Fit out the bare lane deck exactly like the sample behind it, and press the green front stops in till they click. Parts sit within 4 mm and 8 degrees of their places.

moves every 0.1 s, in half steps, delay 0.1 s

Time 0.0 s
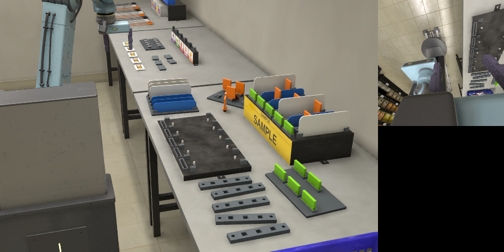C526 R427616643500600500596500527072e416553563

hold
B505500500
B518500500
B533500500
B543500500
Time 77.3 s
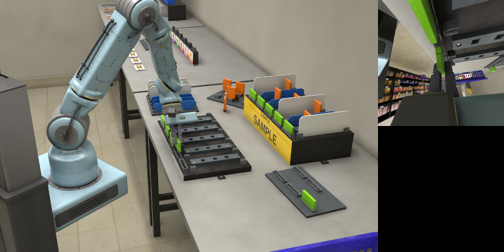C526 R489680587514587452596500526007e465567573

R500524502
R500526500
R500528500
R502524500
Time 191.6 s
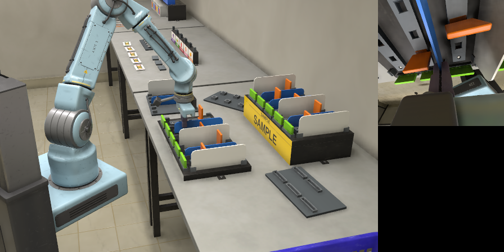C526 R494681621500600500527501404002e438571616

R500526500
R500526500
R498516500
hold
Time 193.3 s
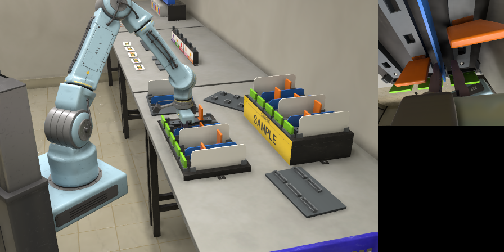C526 R493683622500600501527500404018e438572617

R478446557500502500500
R466480596
R454498615500502502500e449522549
R452500615500502500500
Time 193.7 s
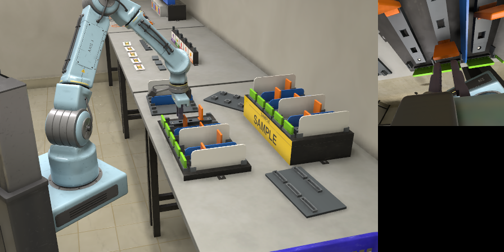C526 R486675639500600501525501403018e427572621

R454504619500502500500
R454504619500504500500
R454504617
R454504619
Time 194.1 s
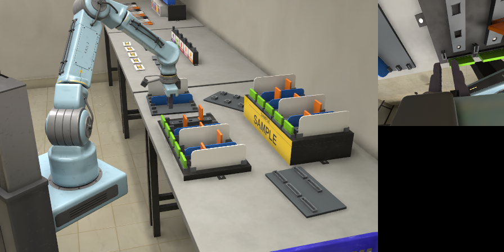C526 R476676665500600500523500403018e418579632

R454504619502502500500e467548548
R454504619
R454504617500502500500
R456504615500502500500
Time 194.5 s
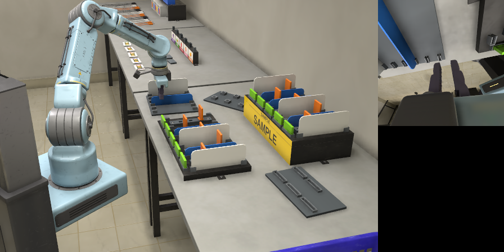C526 R466677690500600500522500402018e411590642

R459504600
R469502576502502500500
R485502543
R497502514
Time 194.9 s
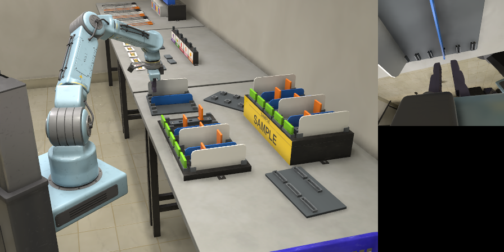C526 R459677707500600500520500402018e410598647

hold
hold
R520518493
R539536489
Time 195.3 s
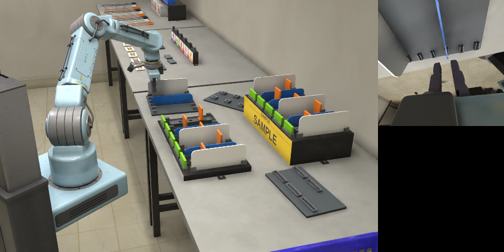C526 R461678707500600501520501402018e411600648

R533540492
R510534497
R500530496e495518510
R500526496
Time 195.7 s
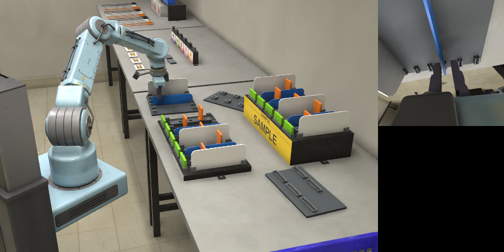C526 R465687706500600501520501402018e414604650

R500516496
hold
hold
R500498500500500500482
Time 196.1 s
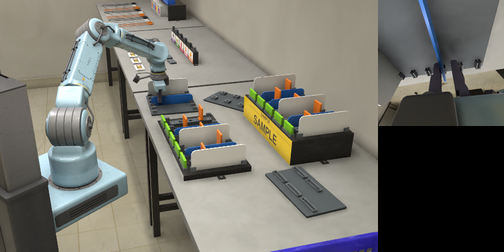C526 R465689705500600501520501402018e414605651

hold
R500500500
hold
hold
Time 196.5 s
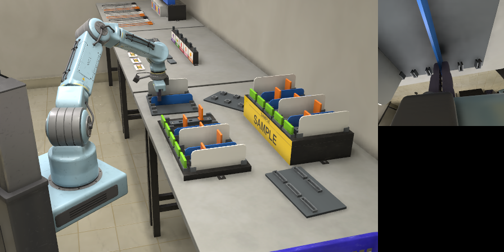C526 R465688705500600501520501402002e414605651

hold
hold
hold
R502462496
R505428486
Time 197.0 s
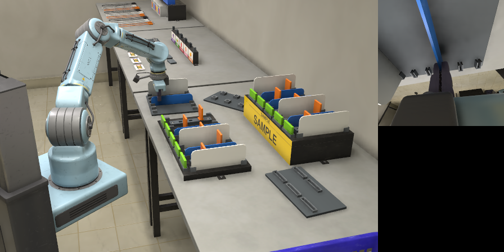C526 R465686705500600500520500402002e414603650

R520422447500498500500
R532444408
R542456384500496500500
R542462381e510430443
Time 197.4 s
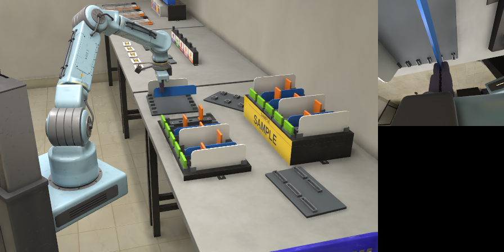C526 R471672688500600501522501402002e415587639

R542464381498498500500e514438443
R542464383498498500500e518442441
R542464381500496500500e522446439
R542468381500496500500
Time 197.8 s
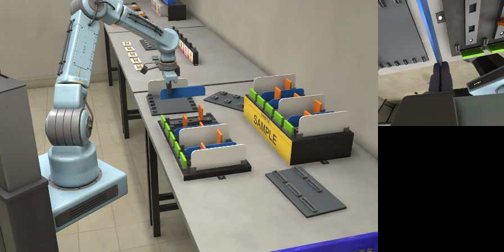C526 R480664662500600501524501403002e418574626

R539484390498498500500
R534506404498498500500
R522536433
R512556463500498500500
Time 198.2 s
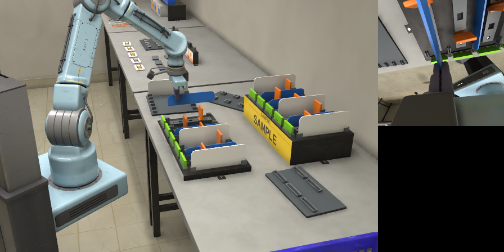C526 R488665641500600501526501403002e424569618

R505566486
R502562494
R500538500
hold
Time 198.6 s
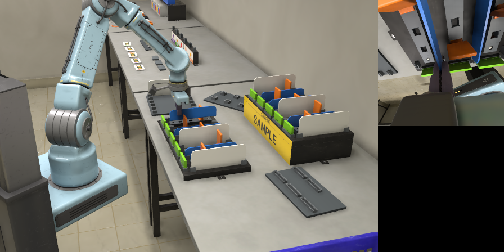C526 R488678640500600501527501404002e429573622

hold
hold
R500508500
R500516500500502500500
R500522500
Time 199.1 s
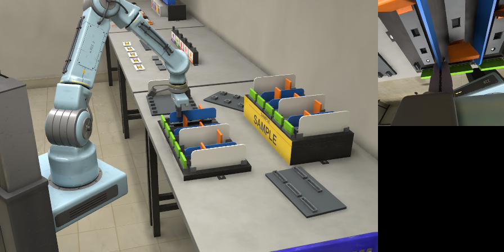C526 R488679640500600501526501404002e430574623

R500526500
R500528500
R500526500e505516518
R500516500e501512514
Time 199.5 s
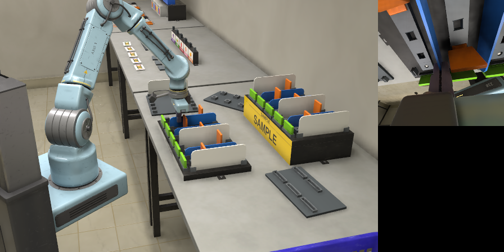C526 R488685640500600501526501403002e432577626

Re500504504
hold
hold
R500502502498500500512
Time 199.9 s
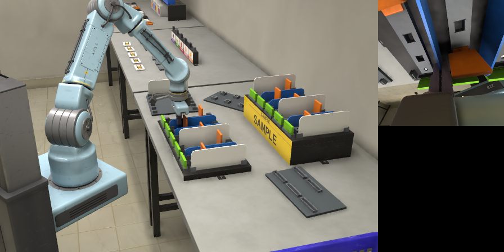C526 R488685640500600501526501403002e432577626

R500500502
R500498502500500500500
hold
hold
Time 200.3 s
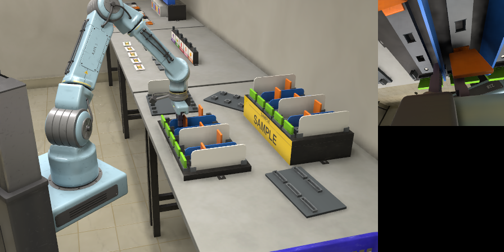C526 R488685640500600500526500403018e432577627

hold
hold
hold
R500466504
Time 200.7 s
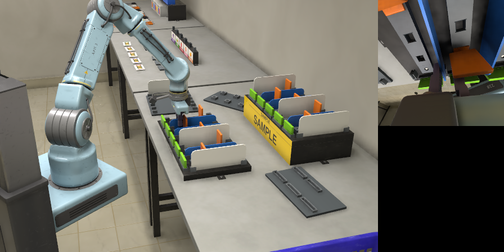C526 R488685640500600500526500403018e432577627

R495436514500500498500
R481440551502500494500
R466466590503502492500
R459484612503502490500
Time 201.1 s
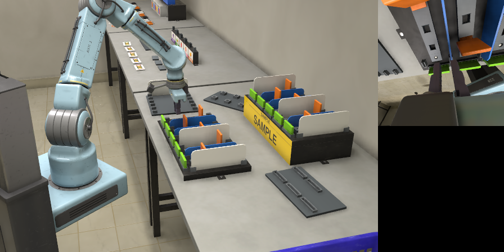C526 R485675648503600501526501403018e426573624

R457490611503502488500
R456492615503502488500
R456494613503502488500e441542546
R458494614503502488500
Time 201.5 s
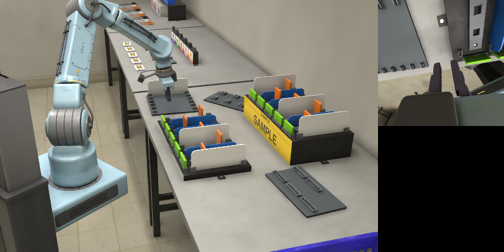C526 R475672675512599503524500403018e410581634

R456494617503502488500
R459492612505502488500
R459492612505500488500
R456492613503502488500
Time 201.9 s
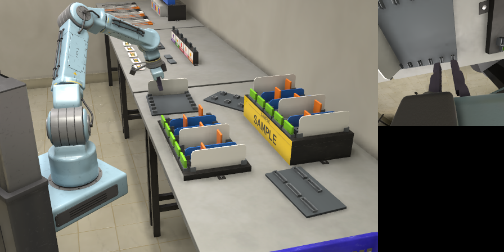C526 R465670700521598505522500403018e401592643

R456492615503502488500
R459492610505502488500
R461494604505502488500
R466494594503500490500
